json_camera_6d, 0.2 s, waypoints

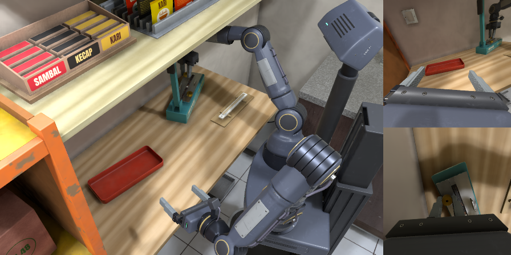R -26 -254 1553, 0 71 70, 83 39 -40, 24. L -36 206 996, -62 -45 65, 77 -20 60, 110. Base. Camera 998, 0 -71 -70
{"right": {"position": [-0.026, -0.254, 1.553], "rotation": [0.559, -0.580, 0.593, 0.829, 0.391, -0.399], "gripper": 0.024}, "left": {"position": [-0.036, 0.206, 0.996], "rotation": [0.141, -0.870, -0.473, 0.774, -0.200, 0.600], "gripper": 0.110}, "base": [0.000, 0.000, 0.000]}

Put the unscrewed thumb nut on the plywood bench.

{"right": {"position": [-0.026, -0.255, 1.552], "rotation": [0.110, -0.696, 0.710, 0.994, 0.077, -0.079], "gripper": 0.015}, "left": {"position": [-0.036, 0.206, 0.996], "rotation": [0.142, -0.870, -0.473, 0.774, -0.200, 0.601], "gripper": 0.110}, "base": [0.000, 0.000, 0.000]}
